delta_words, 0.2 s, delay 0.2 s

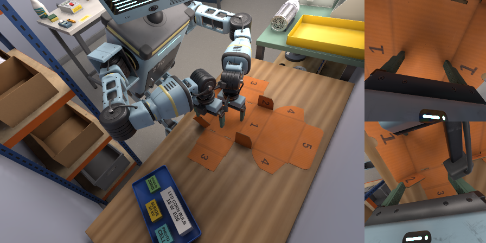R -21 679 517, 2 100 -1, 78 -3 -62, 110. L 78 762 593, 0 100 -1, -79 0 62, 99. Base. Camera 776, -16 78 60, 98 20 0

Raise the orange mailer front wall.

R right 33 down 14 near 27 tipnear 1 tipright 1 close 1 L left 1 down 8 away 1 tipaway 0 open 1
